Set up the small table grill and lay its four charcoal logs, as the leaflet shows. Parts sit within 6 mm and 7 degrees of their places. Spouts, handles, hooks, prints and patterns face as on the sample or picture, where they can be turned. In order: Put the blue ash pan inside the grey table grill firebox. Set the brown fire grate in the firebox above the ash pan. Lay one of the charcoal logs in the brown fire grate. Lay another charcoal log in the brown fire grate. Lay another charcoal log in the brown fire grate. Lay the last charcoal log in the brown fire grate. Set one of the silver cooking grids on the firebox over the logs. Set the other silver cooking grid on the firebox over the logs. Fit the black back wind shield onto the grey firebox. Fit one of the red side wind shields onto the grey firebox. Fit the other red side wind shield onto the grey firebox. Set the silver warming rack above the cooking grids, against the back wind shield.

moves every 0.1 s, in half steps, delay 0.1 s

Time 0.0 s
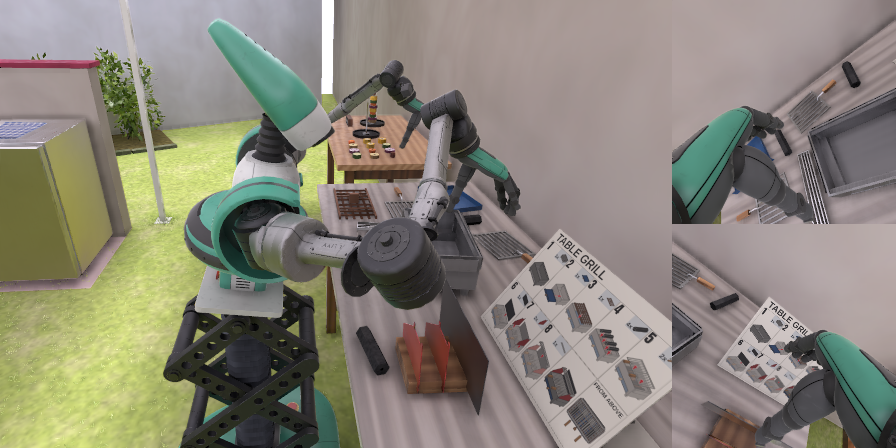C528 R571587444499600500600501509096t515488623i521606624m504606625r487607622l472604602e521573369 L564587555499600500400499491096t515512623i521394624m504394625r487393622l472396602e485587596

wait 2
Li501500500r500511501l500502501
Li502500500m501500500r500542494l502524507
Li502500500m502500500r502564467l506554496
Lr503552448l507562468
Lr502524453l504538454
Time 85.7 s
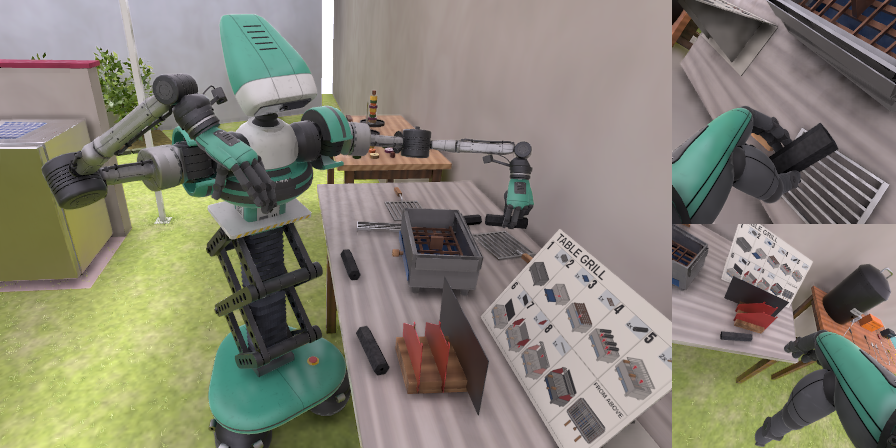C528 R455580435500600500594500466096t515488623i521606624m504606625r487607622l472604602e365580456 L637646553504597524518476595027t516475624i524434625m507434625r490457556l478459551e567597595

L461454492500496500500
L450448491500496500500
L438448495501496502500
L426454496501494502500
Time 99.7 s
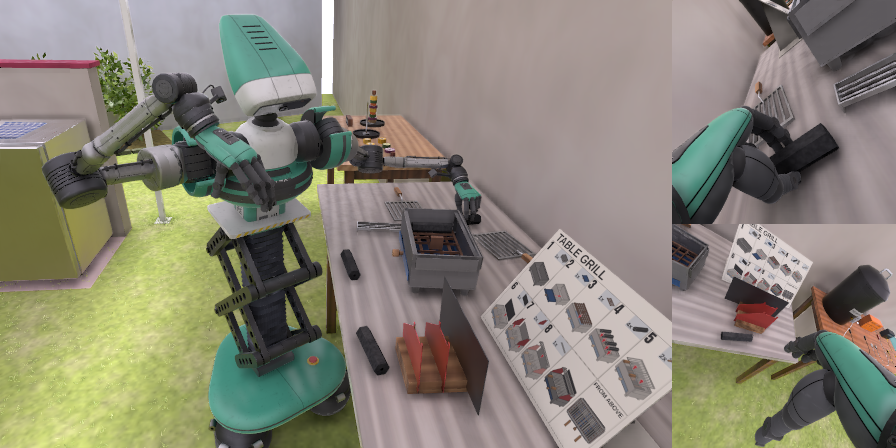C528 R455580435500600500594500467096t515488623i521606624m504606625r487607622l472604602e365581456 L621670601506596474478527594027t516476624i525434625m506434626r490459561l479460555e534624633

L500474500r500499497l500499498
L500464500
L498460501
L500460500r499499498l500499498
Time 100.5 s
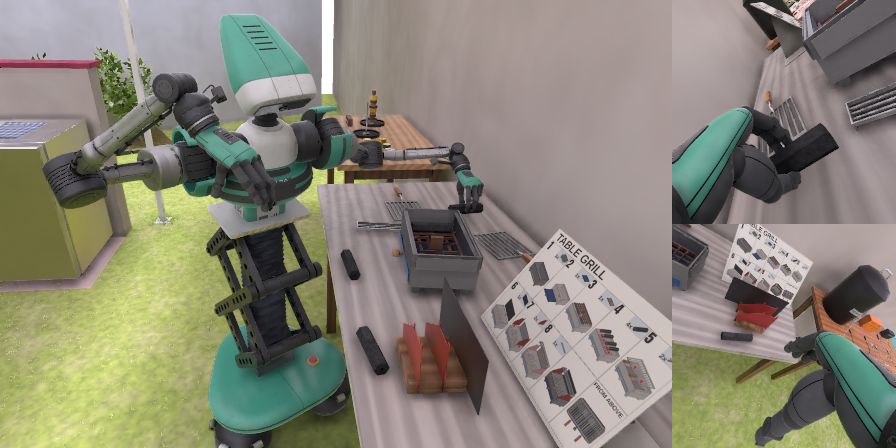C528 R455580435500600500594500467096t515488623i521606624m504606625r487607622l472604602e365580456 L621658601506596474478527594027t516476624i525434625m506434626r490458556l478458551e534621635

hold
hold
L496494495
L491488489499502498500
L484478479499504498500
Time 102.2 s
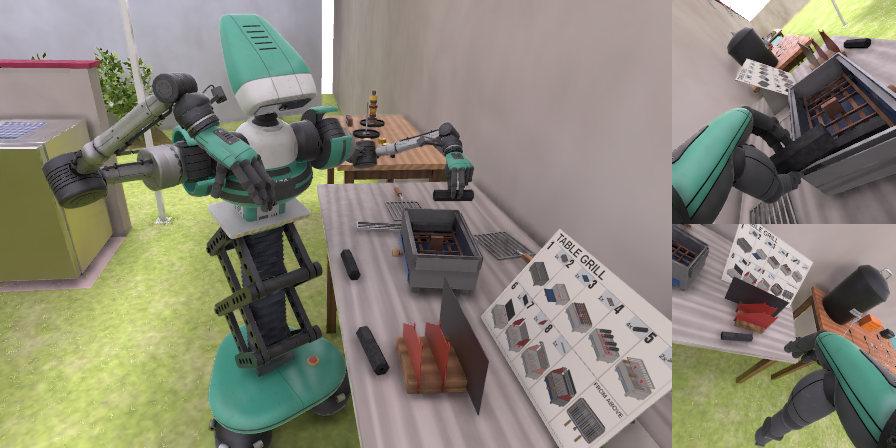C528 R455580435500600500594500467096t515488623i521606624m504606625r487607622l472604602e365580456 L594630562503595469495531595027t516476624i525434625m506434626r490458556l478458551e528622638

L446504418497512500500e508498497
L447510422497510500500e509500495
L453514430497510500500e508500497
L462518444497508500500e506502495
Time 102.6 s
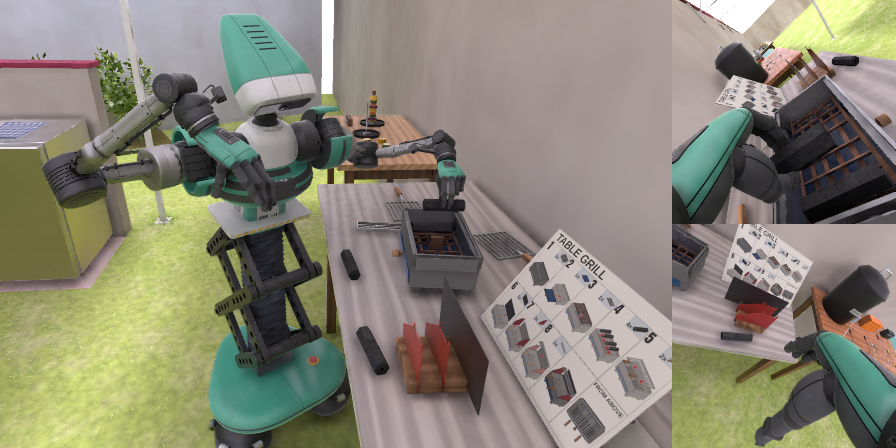C528 R455580435500600500594500467096t515488623i521606624m504606625r487607622l472604602e365580456 L583631544500595467503533595027t516476624i522434625m506434626r490457556l478458551e530622637

L473516458497506500500
L483514475
L490510487
L496506495
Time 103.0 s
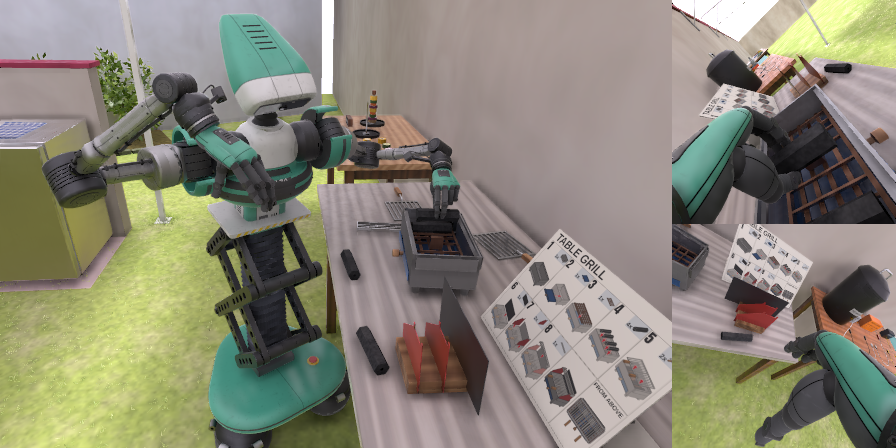C528 R455580435500600500594500467096t515488623i521606624m504606625r487607622l472604602e365580456 L577635536499594466506534594027t516476624i522434625m506434626r490457556l478458551e531622636

hold
hold
hold
L501498502499502498500
L500502500499504498500
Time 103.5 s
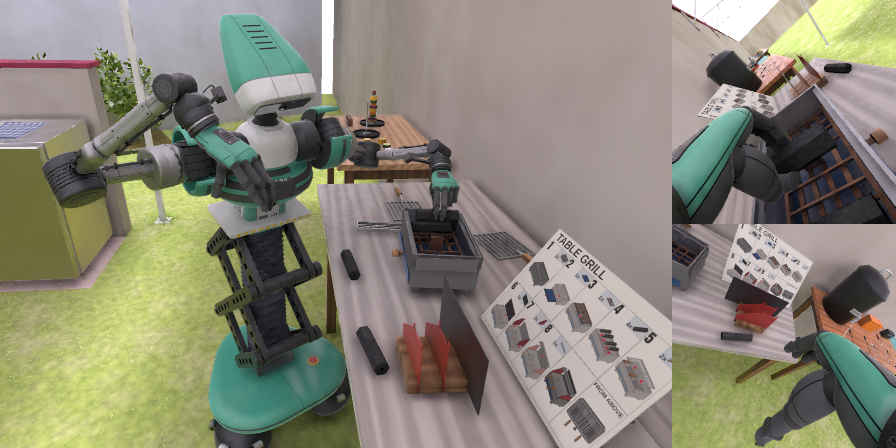C528 R455580435500600500594500466096t515488623i521606624m504606625r487607622l472604602e365580456 L577635536499594466506534594027t516476624i522434625m506434626r490457556l478458551e531622636

L500514500499506498500t502462484m499520491
L502530499
L502544499500502500500
L500552500500502500500
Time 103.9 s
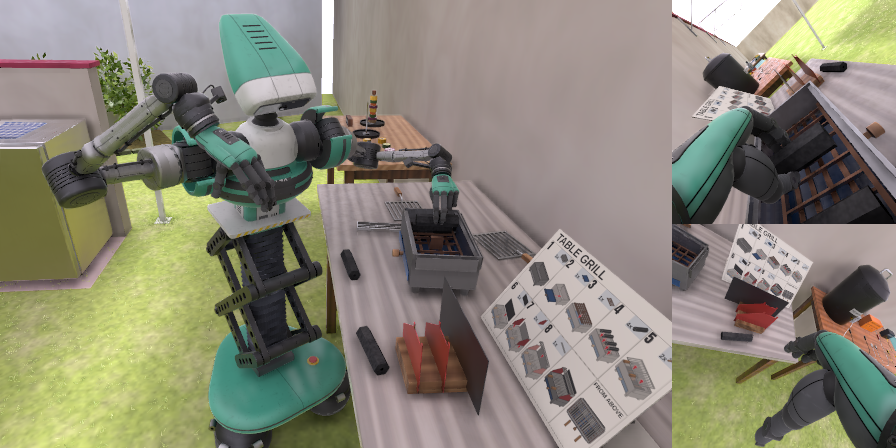C528 R455580435500600500594500466096t515488623i521606624m504606625r487607622l472604602e365580456 L577640536499594465510535593027t515476624i522434625m504434626r490457556l478458551e531622636

L500550503e493492508
L500542503
L498526501
L500514500
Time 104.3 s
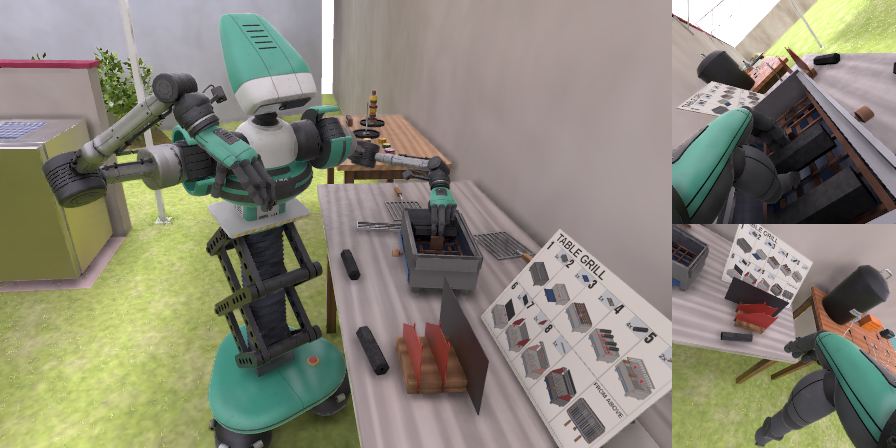C528 R455579435500600500594500467096t515488623i521606624m504606625r487607622l472604602e365580456 L577650536499594465510535593027t515476624i522434625m504434626r490457556l478458551e530621637

hold
hold
hold
Lt502463485i499520493m501520491
Lt501471490i500515495m501515493
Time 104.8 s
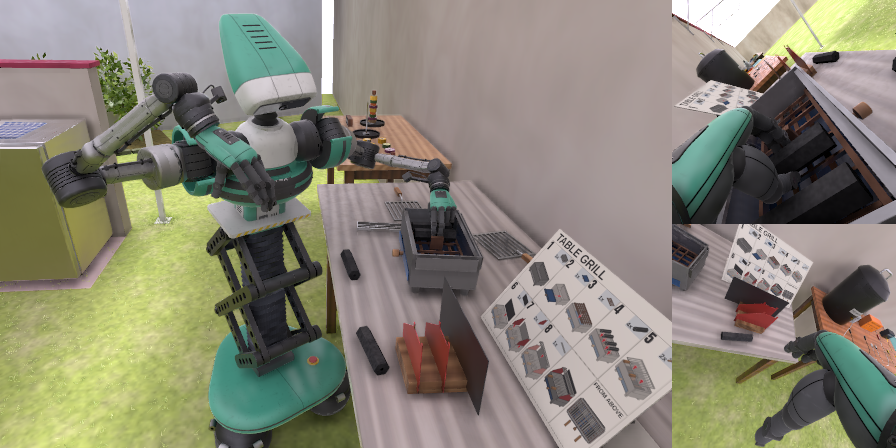C528 R455580435500600500594500467096t515488623i521606624m504606625r487607622l472604602e365580456 L577651536499594465510535593027t515476624i522434625m504434626r490457556l478458551e529622637

Lt500490498i500505499m500505498
Lt500501500i499499500m499500500
Li499498500m499499500
Lt500501500i499498500m499498500
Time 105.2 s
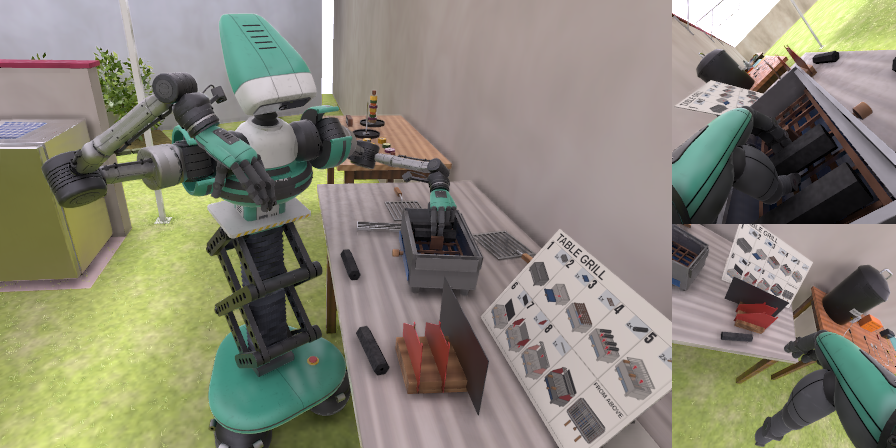C528 R455580435500600500594500466096t515488623i521606624m504606625r487607622l472604602e365580456 L577651536499594465510535593030t515478624i522433625m505434626r490457556l478458551e529622637

Lt500501500i500497500m499497500
Li500498500
L500498500t500501499i500501500m500497500
L500494503m500497500
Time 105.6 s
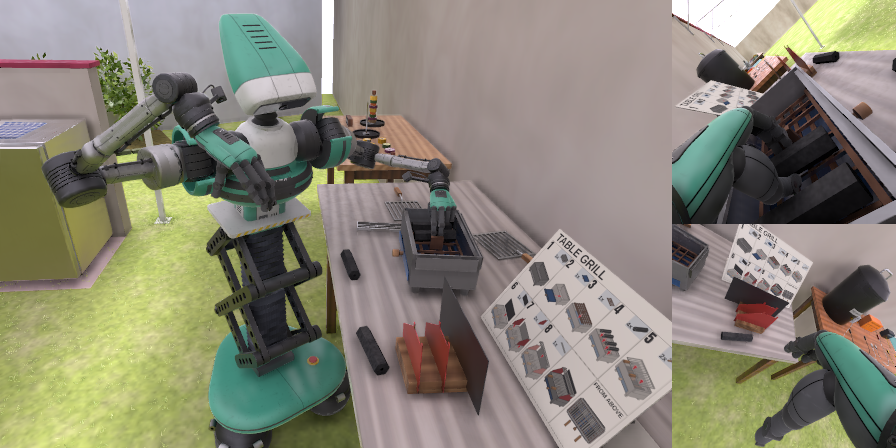C528 R455580435500600500594500467096t515488623i521606624m504606625r487607622l472604602e365580456 L577651536499594465510535593034t515480624i522430625m504432626r490457556l478458551e529622637

L501484507
L501474512t500499500i501500500r500501502l500501501
L499462516t500498501i501499500m501500500l500501504
L498452517t500497501i501498500m502500500r500502506l500501503
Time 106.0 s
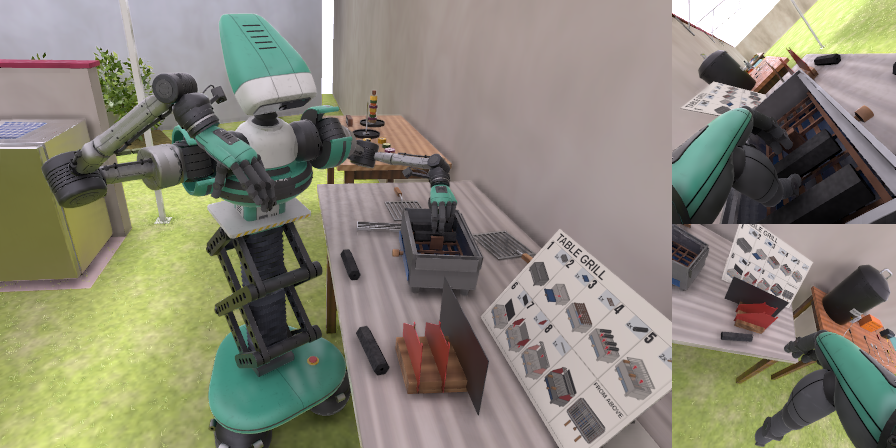C528 R455580435500600500594500466096t515488623i521606624m504606625r487607622l472604602e365580456 L577647538499594465510535593034t515480624i522432625m504430626r490458557l478459551e529621638

L499446518r500501504l501501505e500496503
L501448517i501499500
L500460513r500500502l500500503
L499474508r500500502l500500502
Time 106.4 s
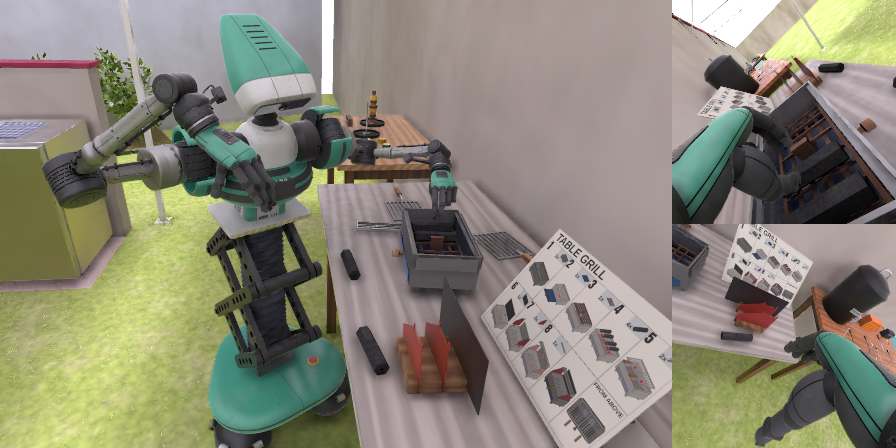C528 R455580435500600500594500466096t515488623i521606624m504606625r487607622l472604602e365580456 L577636542499594465510535593032t515477624i523430625m506430626r490459562l478460557e528620639

L499486506r500500502
Lr500500502
Lr500500502l501500501
hold
Lr500500501
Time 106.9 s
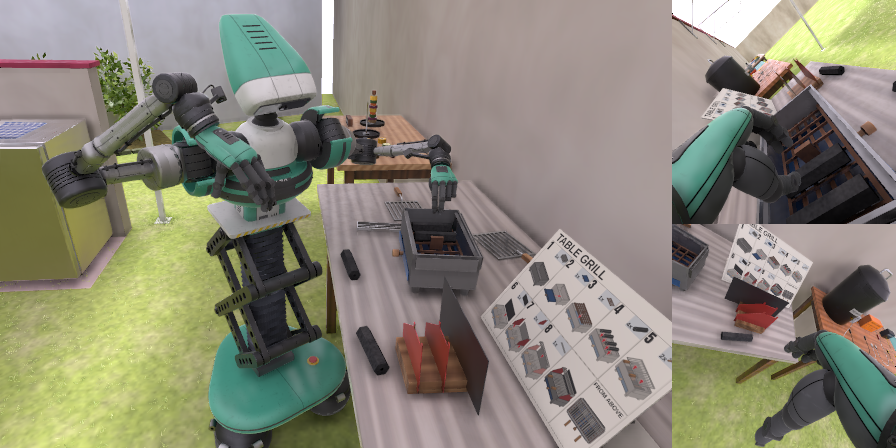C528 R455580435500600500594500467096t515488623i521606624m504606625r487607622l472604602e365580456 L577633543499594465510534593032t515477624i524430625m506430626r490459565l479460559e529619639

Rr500499500 Ll500501501
Ri501500500m501500500r500480501l501492504
Ri502500500m502500500r501448487l503463506
Rr502437457l507439486
Ri502500500r502457447l506446460
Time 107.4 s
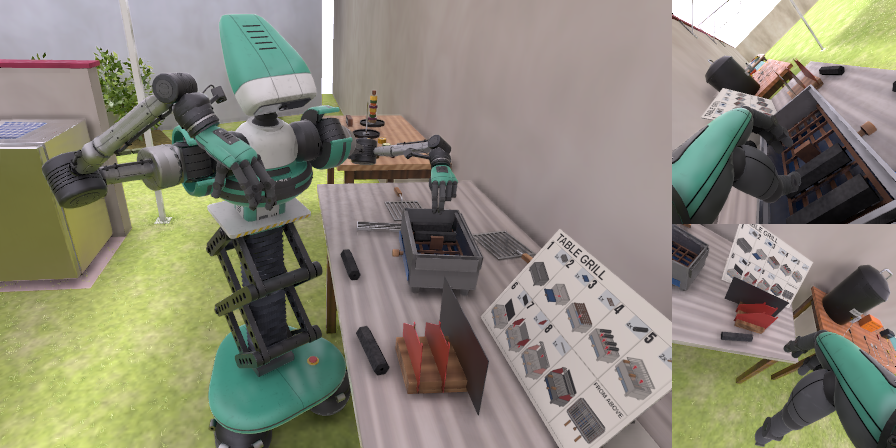C528 R455580435500600500594500467096t515488623i522605624m505606625r488569617l473580609e365580456 L577633543499594465510535593032t515477624i524430625m506430626r490459566l478461560e529619639

Rr502485460l505472455
Rr501499486l501496473 L500500500
Rr500500498l500500491
Rt500502501i500494501m500497500r500500497l500501495
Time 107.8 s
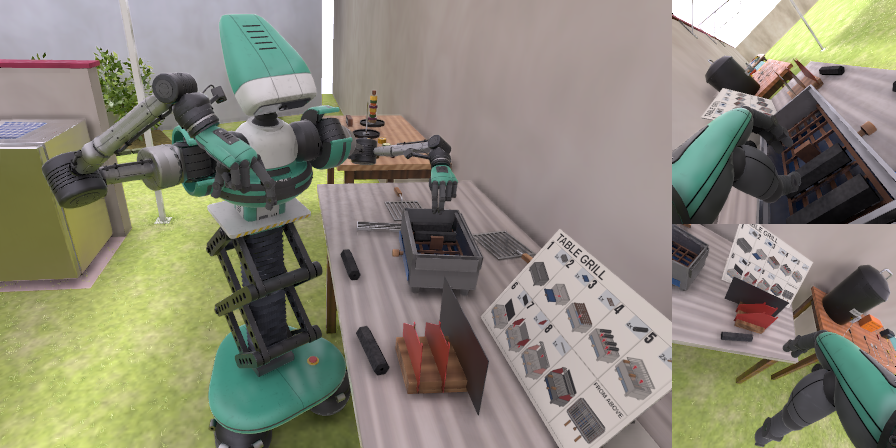C528 R455580435500600500594500466096t515488623i524605624m506606625r490540569l479539564e365580456 L577633543499594465510535593032t515477624i524430625m506430626r490459566l478461560e529619639

Rt500508501i500489501m500492500 L500494500
Rt500511501i500486501m500488500 L500488500
Rt500512501i500488500m500488500 L500478500e506502495
Rt500512500i500489500m500488500 L500470500
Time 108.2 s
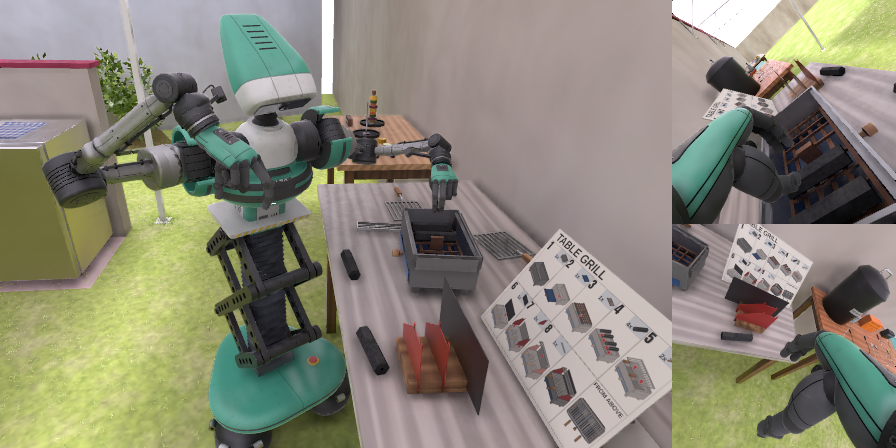C528 R455580435500600500594500466083t515497624i524592626m506597625r490540566l479539560e365580456 L577632543499594465510534593032t515477624i524430625m506430626r490459566l478461560e529619639

Rt500512500i500489500m500488500 L500466500
Rt500512500i500496500m500489500 L500466500
Rt500505500i500496500m501495500 L500474500
Rt500504500m501496500 L500484500
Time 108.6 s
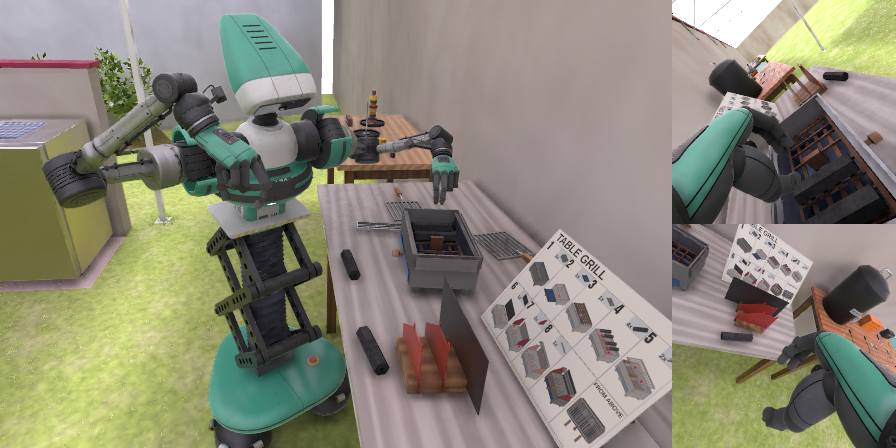C528 R455580435500600500594500467056t515511625i524582626m506582625r490540566l479539560e365580456 L577625542499594465510535593032t515477624i524430625m506430626r490459566l478461560e531618638

Rt500502500i500497500m500498500
Rt500511499i499493499m500494499r500501498l500500498
Rt500502500i500499500m500499500r500501500l501500500
Rt500499500i500502500m500501500 L500498500
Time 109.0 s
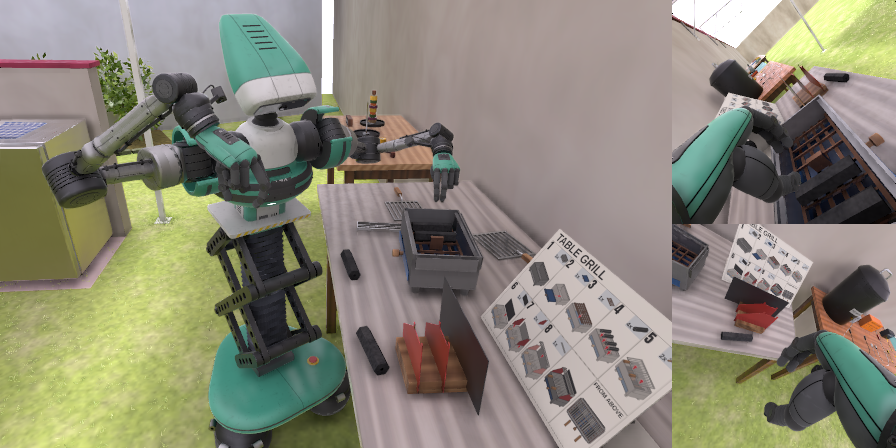C528 R455580435500600500594500467045t515517624i523577625m506578625r490540565l478539559e365580456 L577624542499594465510534593032t515477624i524430625m506430626r490459566l478461560e532618638

Rr500500501l500500501
hold
B501500503
B501500511
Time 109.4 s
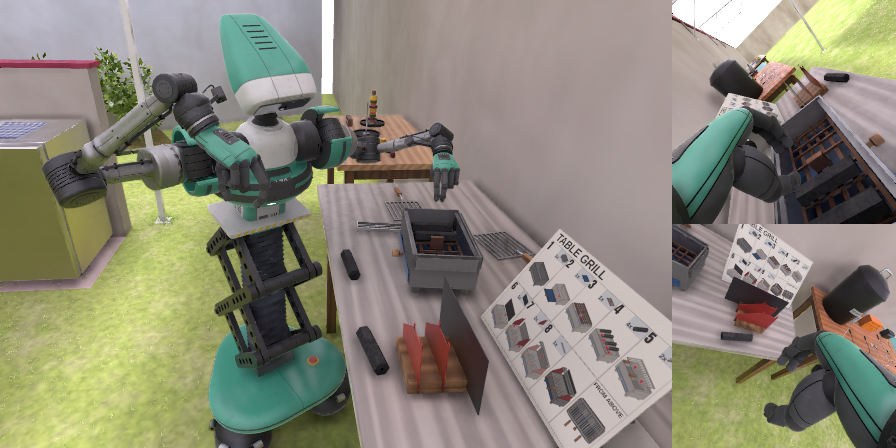C528 R455580435500600500594500467051t515514624i524580625m506580625r490541566l479539560e365580456 L577623542499594465510534593032t515477624i524430625m506430626r490459566l478461560e532617638

L500500500 B500500523
B500500536
B501500547
B501500557
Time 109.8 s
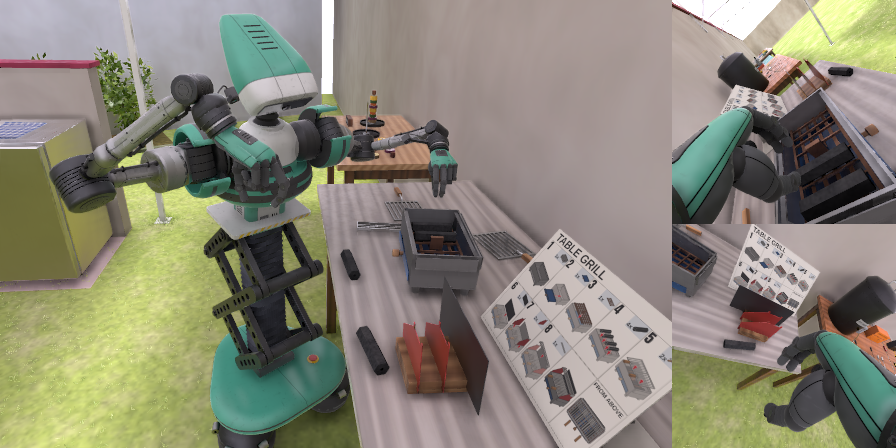C528 R465580436500600500597500474051t515514624i524580625m506580625r490540566l478539560e372580451 L578623553502594466503534594032t515477624i524430625m506430626r490459566l478461560e527617644

B501500565
B501500571
B501500575
B501500577
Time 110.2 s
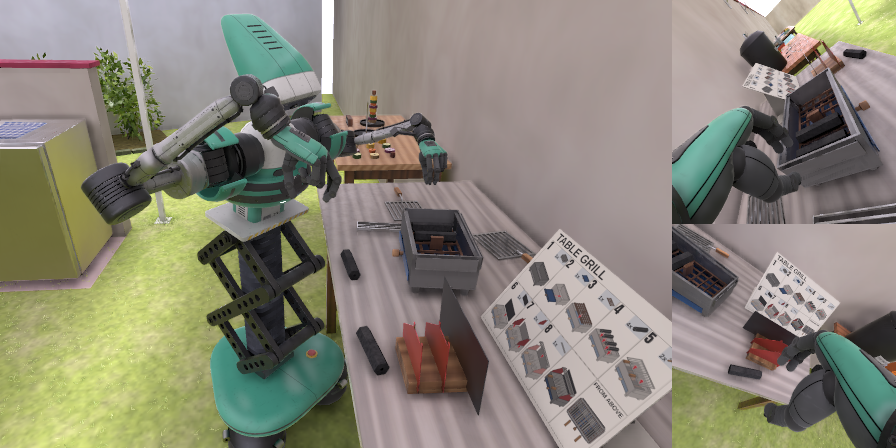C528 R489580443500600500600500494051t515514624i524580625m506580625r490540566l478539560e394580439 L577623580508594467484534592032t515477624i524430625m506430626r490459566l478461560e510618657

B502500576
B502500574
B501500570
B501500563
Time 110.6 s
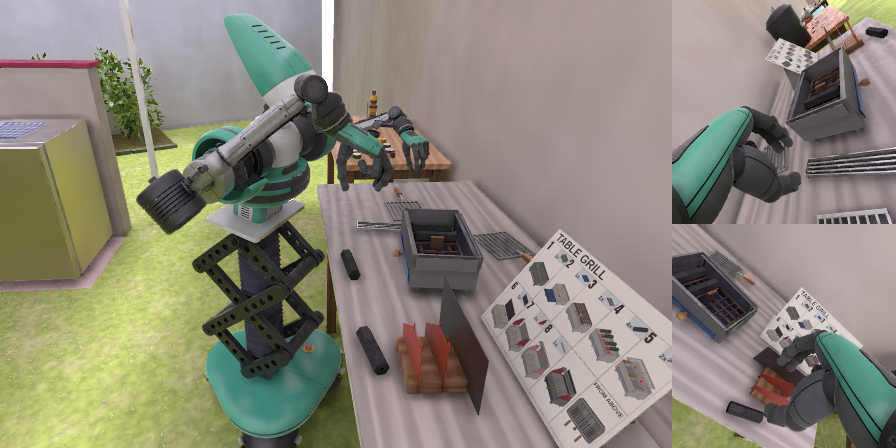C528 R515580456500600500599500517051t515514624i524580625m506580625r490540566l478539560e423580431 L570623609516594469463535586032t515477624i524430625m506430626r490459566l478461560e486618669

B501501555
B501501545
B500500534
B500499522
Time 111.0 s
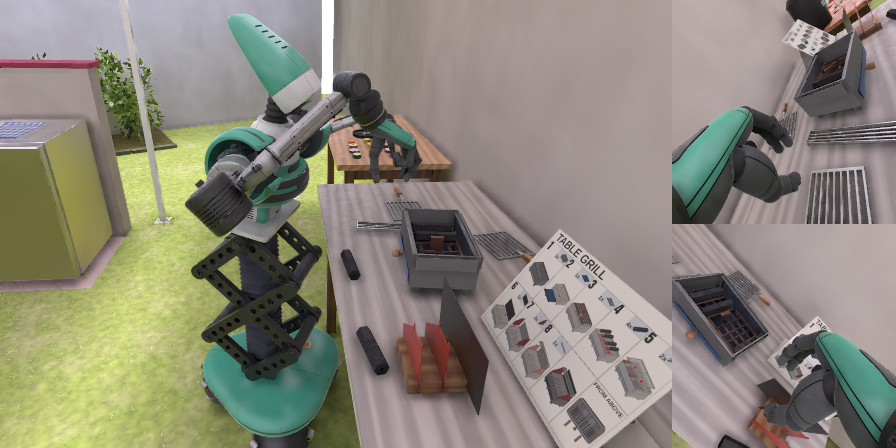C528 R530579468500600500595500532051t515514624i524580625m506580625r490540566l478539560e446580429 L561623629520594472450535580032t515477624i524430625m506430626r490459566l478461560e467618675

B500500510
hold
hold
hold
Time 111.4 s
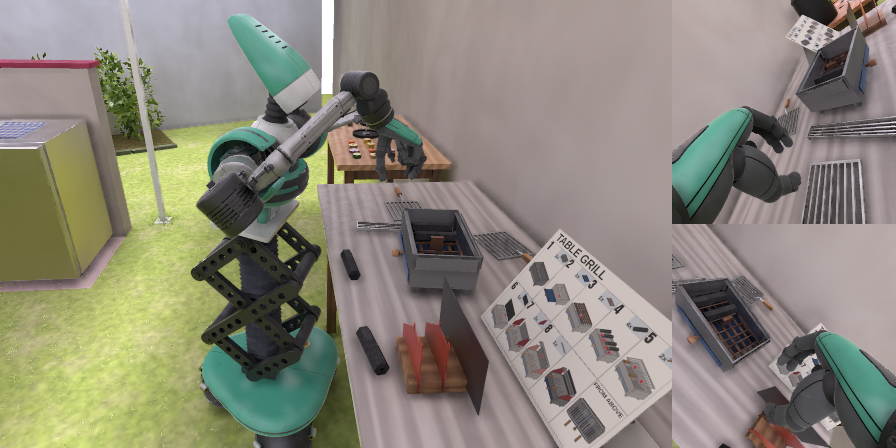C528 R533580470500600500594500535051t515514624i524580625m506580625r490540566l478539560e451580429 L558623631521594473448535578032t515477624i524430625m506430626r490459566l478461560e462618676

hold
hold
R498502501500504500500
R498506504500508500500
R497512510500516500500
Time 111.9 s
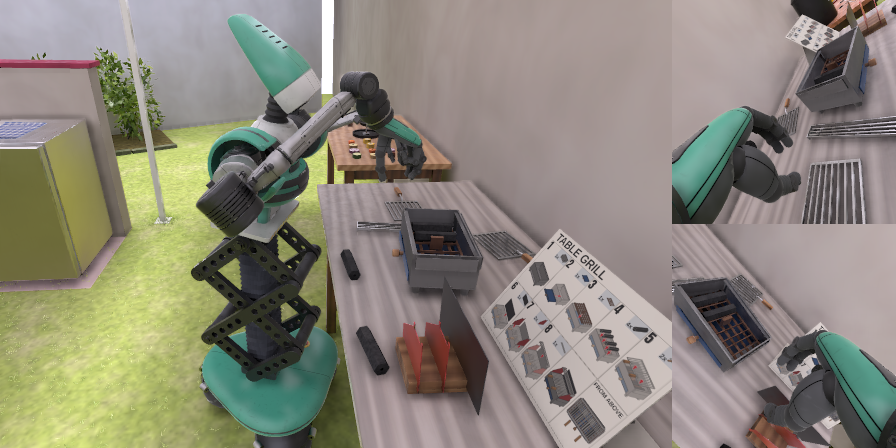C528 R533580471500600500594500533051t515514624i524580625m506580625r490540566l478539560e451580429 L558623631521594473448534578032t515477624i524430625m506430626r490459566l478461560e462618676

R495518514500524503500
R493526518500532503500
R493530521500536503500
R492532522500538503500
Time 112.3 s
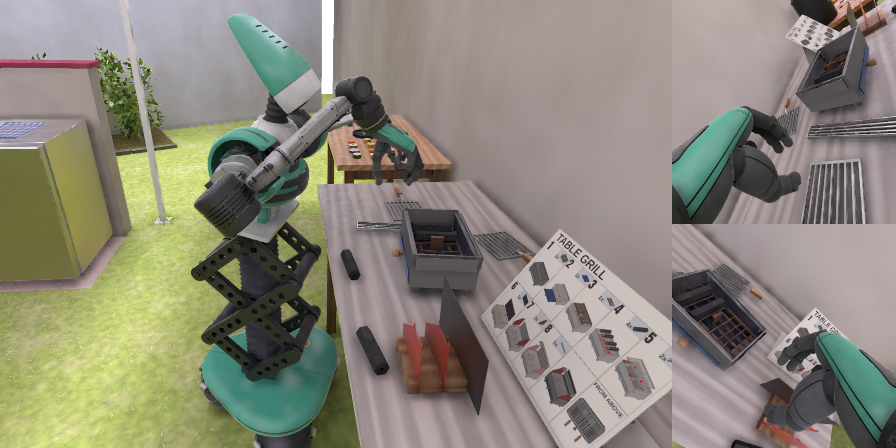C528 R532585474499600500599501513051t515514624i524580625m506580625r490540566l478539560e450581429 L558623631521594473448534578032t515477624i524430625m506430626r490459566l478461560e462618676

R492532522500540503500
R492532522500542503500
R492532522501540504500
R492532522502540503500
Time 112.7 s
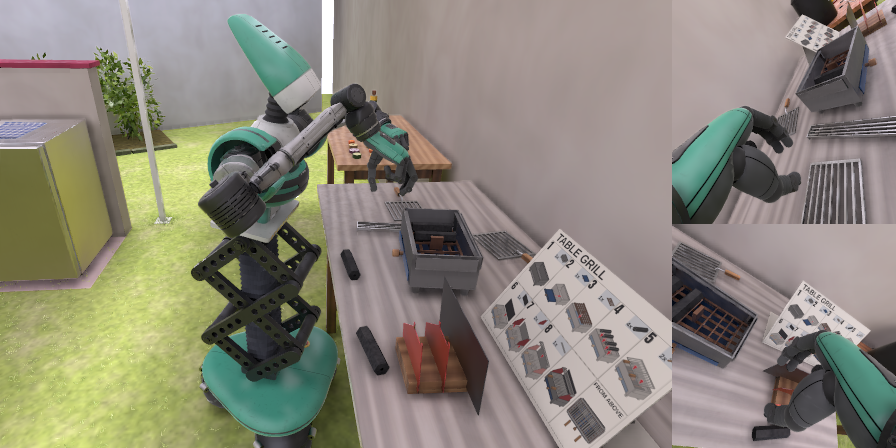C528 R530592478496600500599504483051t515514624i524580625m506580625r490540566l478539560e452581429 L558623632521594473448534578032t515477624i524430625m506430626r490459566l478461560e462617676

R492532522502540503500
R490532523501540504500
R490532523501542504500
R492532522501542502500e535488509
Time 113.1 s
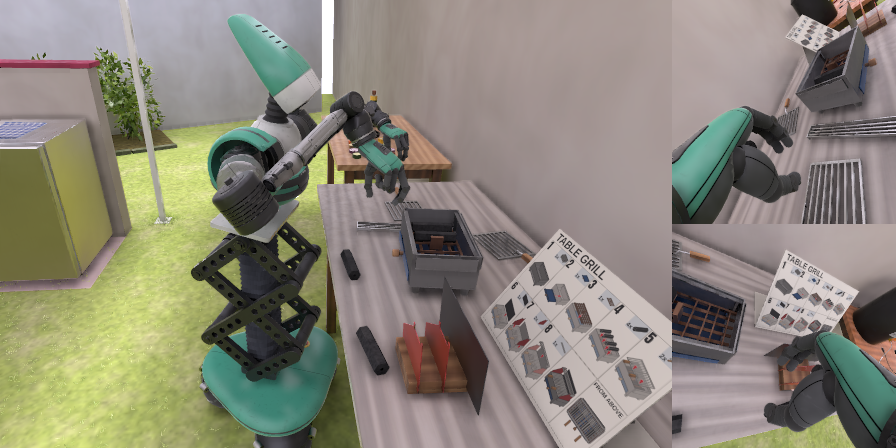C528 R528599483495600503589506455051t515514624i524580625m506580625r490540566l478539560e458580431 L558623631521594473448534578032t515477624i524430625m506430626r490459566l478461560e462618676

R492532522501540502500
R492530522502540503500e537482515 Le500500500
R492532522502540503500e532474516 Le500500500
R492532522502540503500e528468516
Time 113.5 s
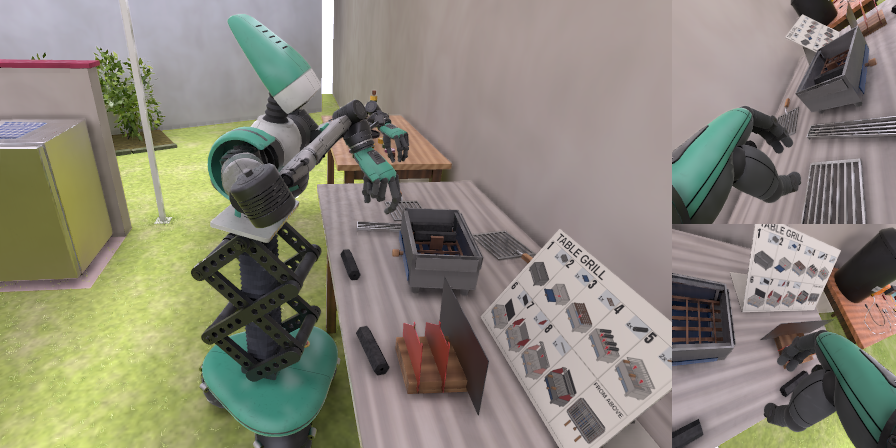C528 R526606488494600506571508430051t515514624i524580625m506580625r490540566l478539560e465577433 L558623631521594473448534578032t515477624i524430625m506430626r490459566l478461560e462618676

R492532522502542503500e529466518
R490532520504542502500e526460523
R490532520503540500500e523460523
R490532520503540500500e524462524
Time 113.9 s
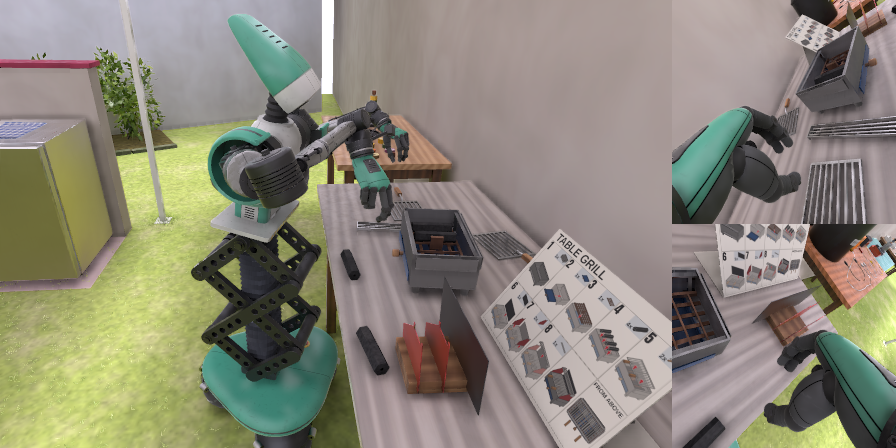C528 R524613493495599510546511412051t515514624i524580625m506580625r490540566l478539560e471570437 L559623631521594473448534578032t515477624i524430625m506430626r490459566l478461560e462617676

R492532522504542502500e526464528
R492530522504542502500e524460532
R490532520504540502500e521460534
R490530520503540500500e520458535
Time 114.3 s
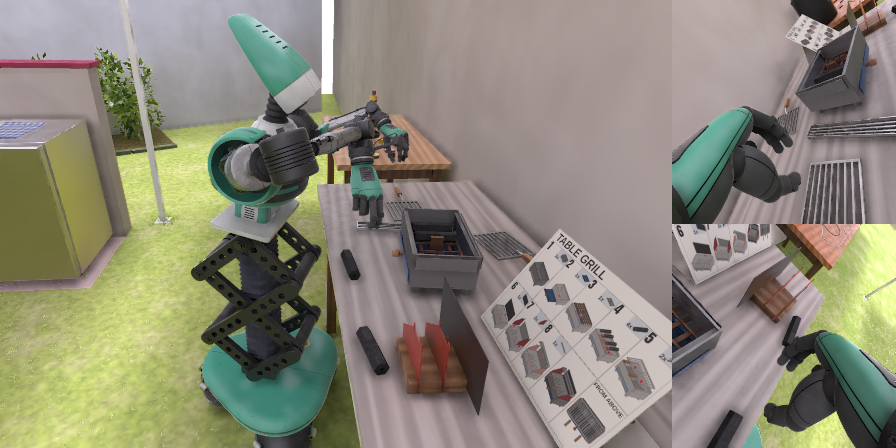C528 R522620498498599513517513402051t515514624i524580625m506580625r490540566l478539560e477562443 L558623632521594473448534578032t515477624i524430625m506430626r490459566l478461560e462618676

R490532520503540500500e520462535
R492532522504540499500e523480530
R492532522504542499500e527498522
R489532521503540500500e527504519
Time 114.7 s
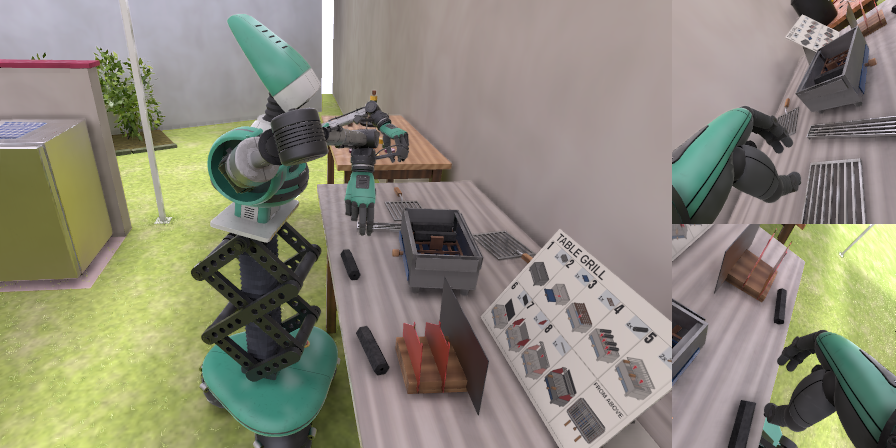C528 R520627503503599515487515402051t515514624i524580625m506580625r490540566l478539560e482554450 L558623632521594473448534578032t515477624i524430625m506430626r490459566l478461560e462617676

R489532521503540500500
R490532523504540499500
R490532523504540499500
R490532520504540499500
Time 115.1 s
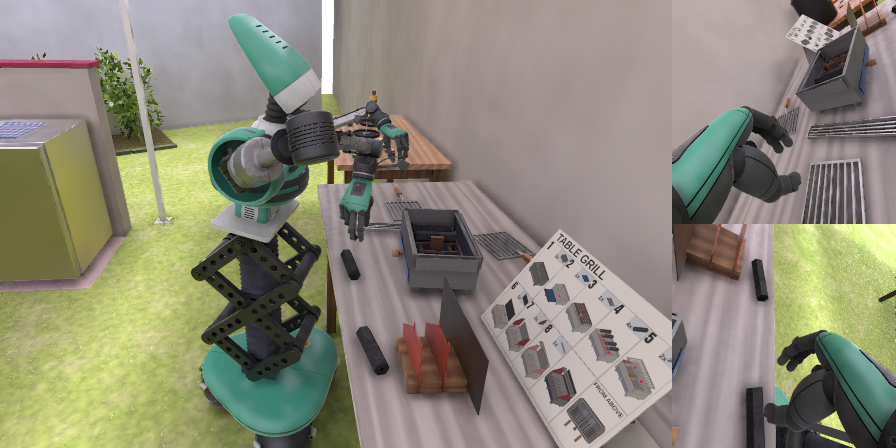C528 R519634507508599515458517411051t515514624i524580625m506580625r490540566l478539560e488556454 L558623632521594473448534578032t515477624i524430625m506430626r490459566l478461560e462618676

R490532520504540499500
R490532523503542498500
R490532523503540498500
R489530521503540498500
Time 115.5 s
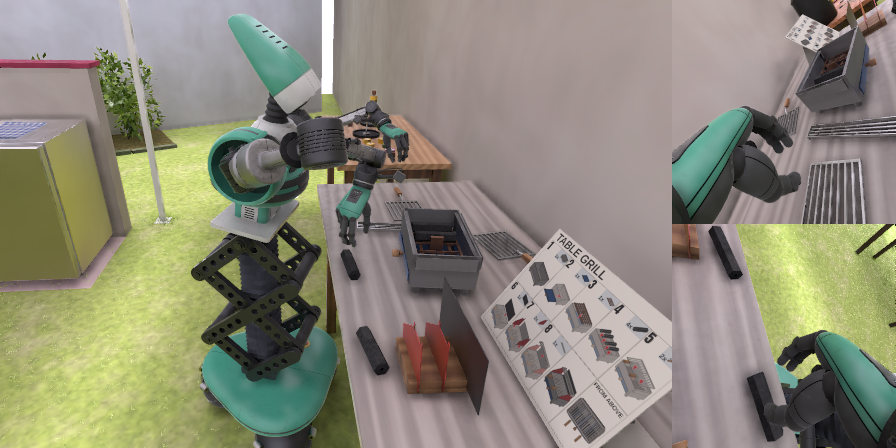C528 R517641512513598514433519428051t515514624i524580625m506580625r490540566l478539560e492559457 L558623631521594473448534578032t515477624i524430625m506430626r490459566l478461560e462618676

R489530521503540498500
R490532523503540498500
R490532523503540498500
R492532522503540498500
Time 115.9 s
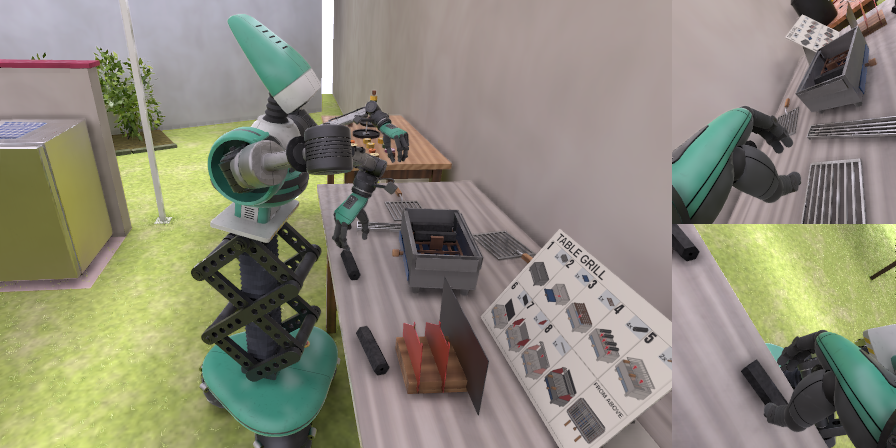C528 R515648517519598510415522452051t515514624i524580625m506580625r490540566l478539560e495563458 L558623631521594473448534578032t515477624i524430625m506430626r490459566l478461560e462618676

R490530520502538499500
R491526517502534499500
R492520516500528497500
R496514511502518499500
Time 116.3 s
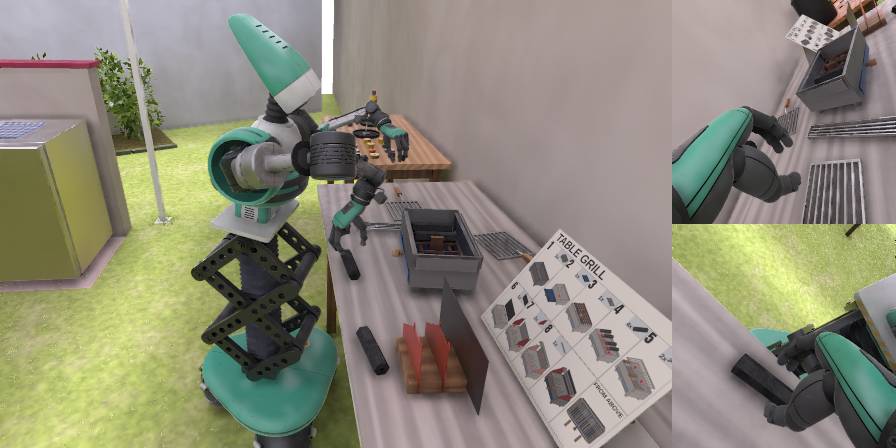C528 R513655521523597505406523477051t515514624i524580625m506580625r490540566l478539560e498566459 L558623632521594473448534578032t515477624i524430625m506430626r490459566l478461560e462618676

R496508505502510499500
R498504501
hold
hold
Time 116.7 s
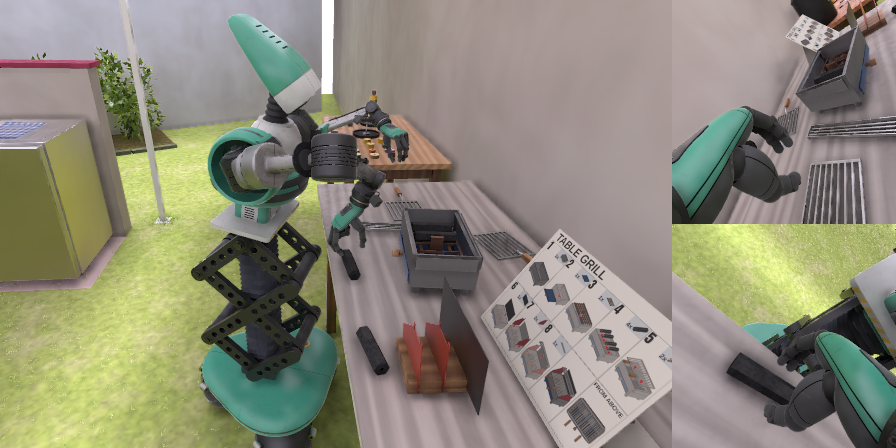C528 R513656522524597504404524483051t515514624i524580625m506580625r490540566l478539560e498567459 L558623631521594473448534578032t515477624i524430625m506430626r490459566l478461560e462618676

hold
R498508501
R498518501
R497530500
R497538500
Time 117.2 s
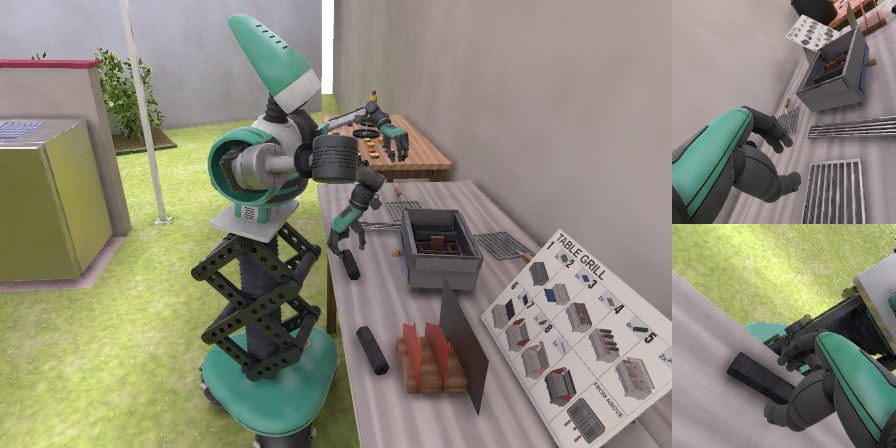C528 R512659522524597504404524483051t515514624i524580625m506580625r490540566l478539560e499568460 L558623632521594473448534578032t515477624i524430625m506430626r490459566l478461560e462618676

R497538500
R498534501
R500526500
R499520498
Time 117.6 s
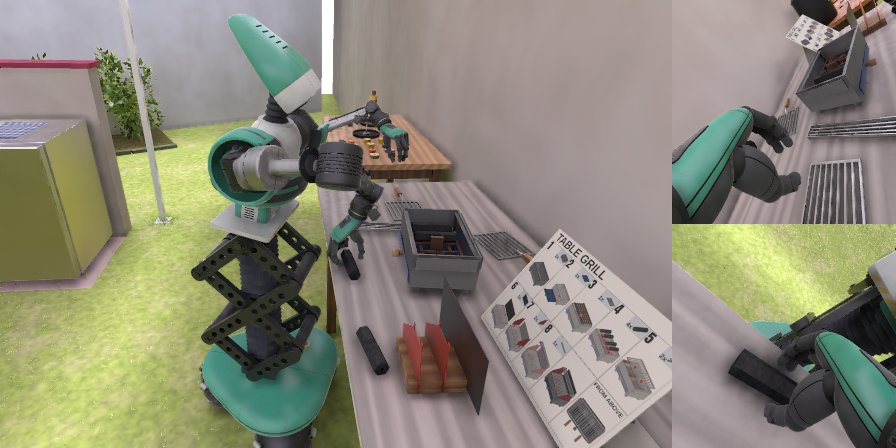C528 R512667522524597504404524483051t515514624i524580625m506580625r490540566l478539560e501572461 L558623632521594473448534578032t515477624i524430625m506430626r490459566l478461560e462618676

R499514498
R500508500
R500504500
hold
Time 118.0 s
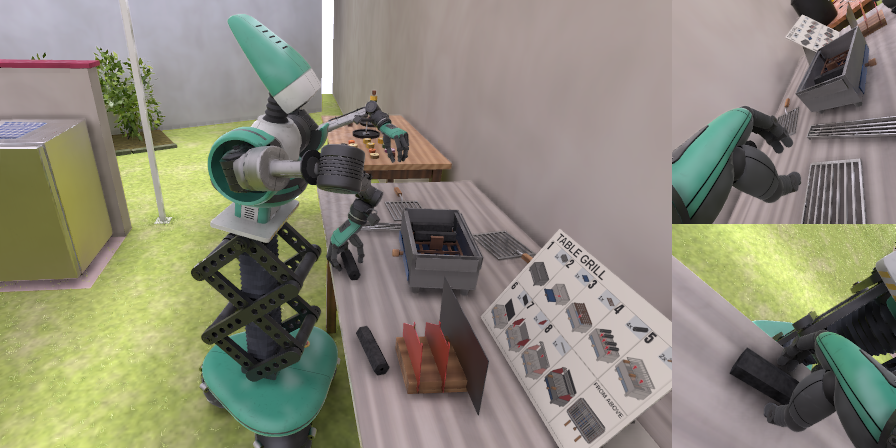C528 R512670522524597504404524483051t515514624i524580625m506580625r490540566l478539560e502574461 L558623632521594473448535578032t515477624i524430625m506430626r490459566l478461560e462618676

hold
Rt500504500i500497500m500497500
Rt500506500i500495500m500495500
hold
Rt500505500i500495500m500495500
Rt500504500i500495500m500495500
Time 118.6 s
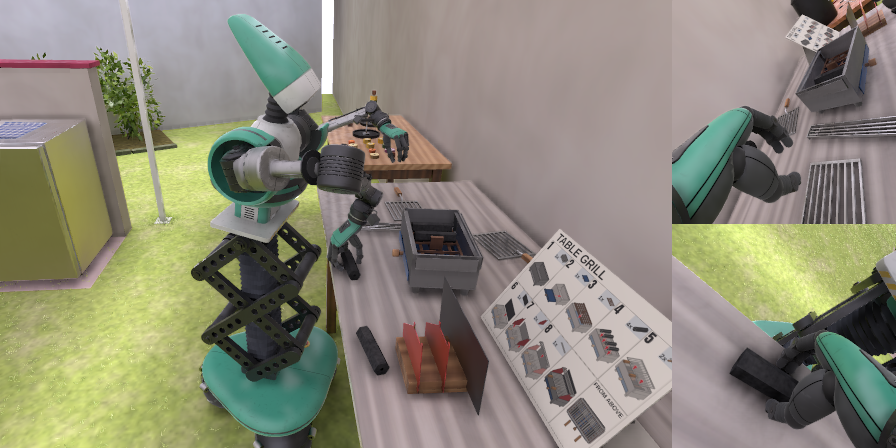C528 R512670522524597504404524483041t515519624i524575625m506576625r490540566l478539560e502574462 L558623632521594473448534578032t515477624i524430625m506430626r490459566l478461560e462618676

Rt500504500m500495500
Rt500504500i500496500m500495500
Rt500504500i500496500m500495500
Rt500499500i500496500m500495500
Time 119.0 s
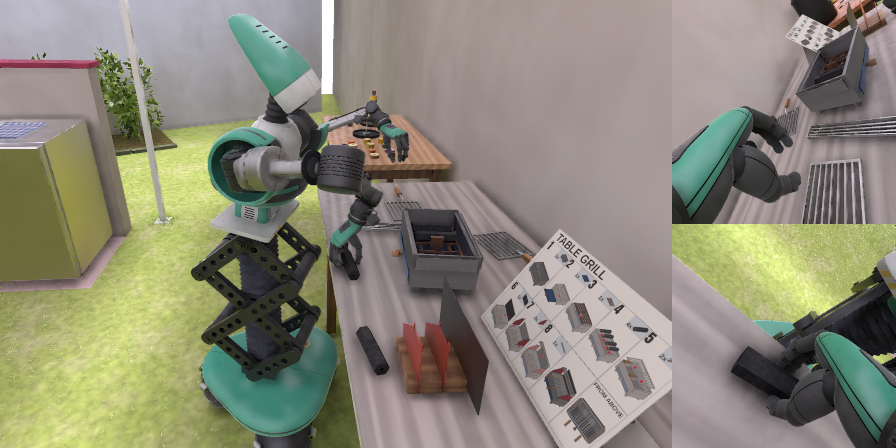C528 R512670522524597504404524483032t515523625i524570625m506570625r490540566l478539560e502574462 L558623632521594473448534578032t515477624i524430625m506430626r490459566l478461560e462618676

Rt500507499i500498500m500497499
Rt502523494i499492498m500492497r500500498l501500498
Rt504537486i498486495m499486493r500500497
Rt504539484i498482494m499483492l501500497
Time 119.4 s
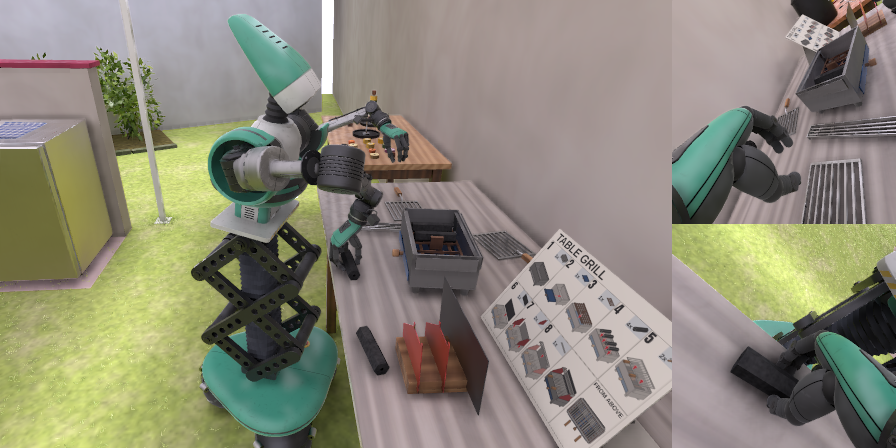C528 R512670522524597504404524483028t516525624i524568625m507568625r490540565l479539559e502574461 L558623632521594473448534578032t515477624i524430625m506430626r490459566l478461560e462618676

R500498500t504538484i498480494m499481492r500500497
R500494500i498480494r500500497l501500497
R500488500r500500497
R498480501r500500497l500500498
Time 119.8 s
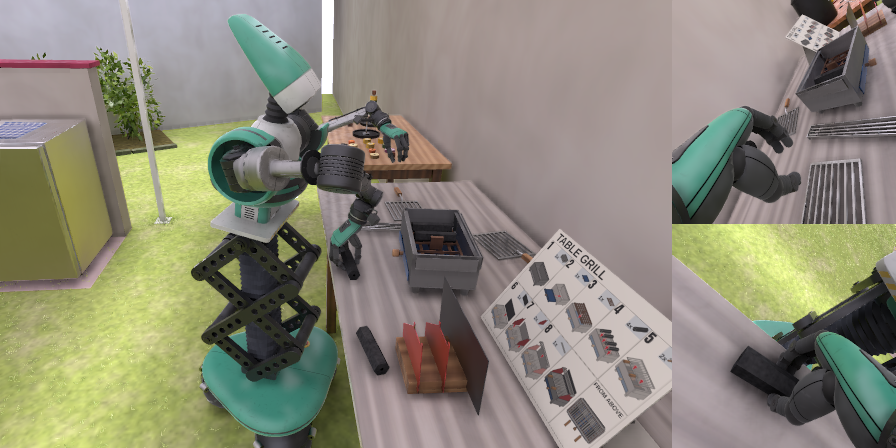C528 R512669522524597504404524483027t516526624i524568625m506568625r490540561l479539556e502574461 L558623632521594473448534578032t515477624i524430625m506430626r490459566l478461560e462618676

R498470501t504538483r500500497l500500498
R500462500
R500460500r500501498l500501498
R500464500
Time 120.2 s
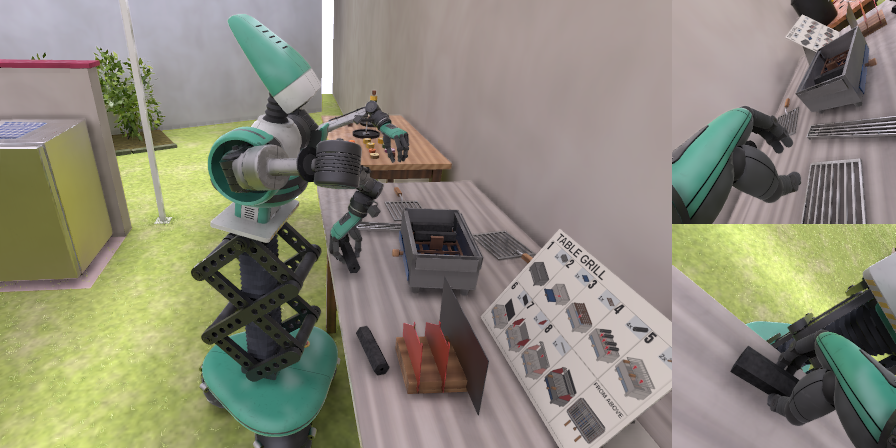C528 R512663522524597504404524483027t516526624i524568625m506568625r491540558l479539553e500571460 L558623632521594473448534578032t515477624i524430625m506430626r490459566l478461560e462618676

R500474500
R500482500r499501499l500501499
hold
hold
